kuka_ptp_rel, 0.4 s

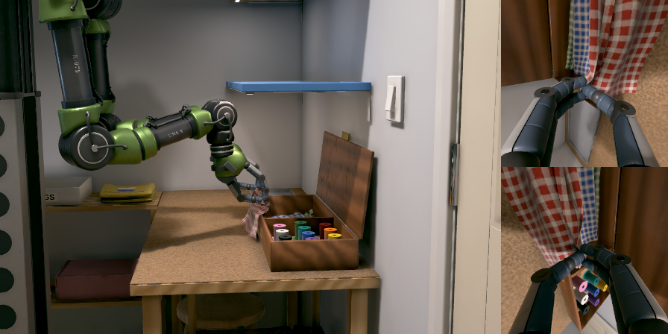R joints -27 -1 106 -3 -101 27, 521 -49 110, 71 0 -70, 70 0 71, 0, tips 0 -9 146, 12 3 147, -12 2 146. L joints -15 -5 111 -1 -101 14, 522 132 109, 70 -1 -71, -71 0 -70, 0, tips 0 5 145, 12 -5 146, -12 -4 145. Torso joints 677. Base. Camera 353 -1629 410, 9 99 -14, 100 -9 -1

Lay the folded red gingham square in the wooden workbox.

R: PTP_REL {A1 2.31, A2 4.99, A3 -6.86, A4 1.29, A5 -1.09, A6 -1.99}
L: PTP_REL {A1 1.26, A2 5.35, A3 -6.93, A4 0.50, A5 -1.53, A6 -1.18}
